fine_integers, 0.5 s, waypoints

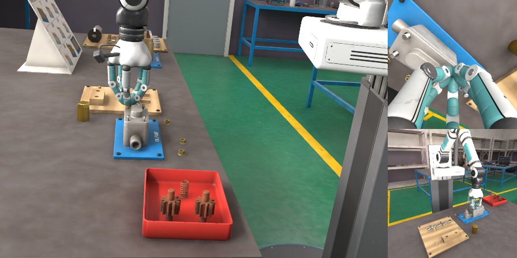R 586 116 97, 0 0 -100, 4 -100 0, 5, tips 0 -11 146, 10 -4 147, 7 8 146, -5 8 146, -10 -3 146. Camera 346 1198 441, 6 -94 -35, -99 -10 9
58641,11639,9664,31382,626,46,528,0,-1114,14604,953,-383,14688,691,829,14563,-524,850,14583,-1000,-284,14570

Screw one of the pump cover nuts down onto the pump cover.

58587,11662,9358,27585,-15008,33,0,0,-591,14304,169,-102,14266,229,335,14202,-194,242,14183,-342,-157,14175
